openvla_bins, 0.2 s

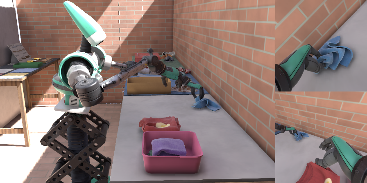R 174 -42 1408, 9 66 74, 98 -18 4, 40, tips 15 19 124, 21 74 125, 4 75 125, -13 75 121, -28 77 109. L 429 53 1892, 27 95 18, -92 19 35, 6, tips 15 -33 125, 21 -54 126, 9 -54 127, -13 -48 122, -28 -49 109. Base. Camera 600, -2 -96 -27

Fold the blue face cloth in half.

128 128 128 128 128 128 107 128 128 128 128 128 128 128 128 128 128 128 128 128 128 128 125 111 122 128 128 127 1 128 128 128 128 128 128 128 128 128 128 128 128 128 128 128 128 128 128
